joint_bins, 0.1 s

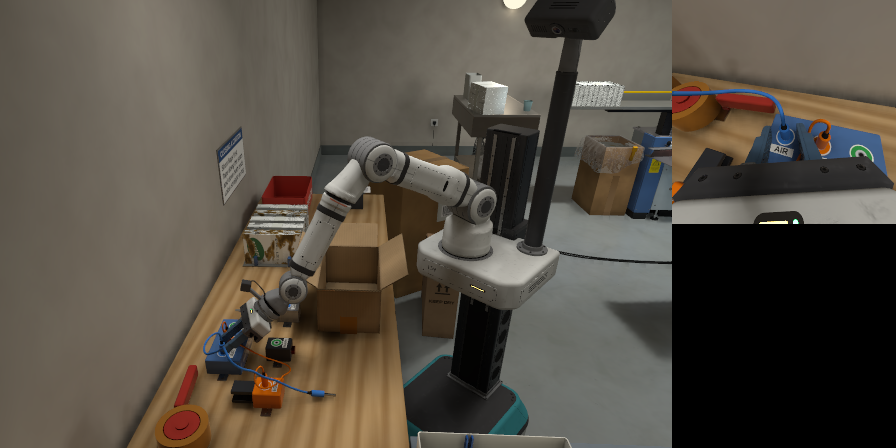R joints 15 57 91 27 -23 -17, 786 -232 75, 71 -37 -60, -47 -88 0, 35. Torso joints 549. Base. Camera 1218 620 841, -63 -65 -43, -72 70 -1

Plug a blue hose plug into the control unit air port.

128 121 133 130 129 126 81 128 128 128 128
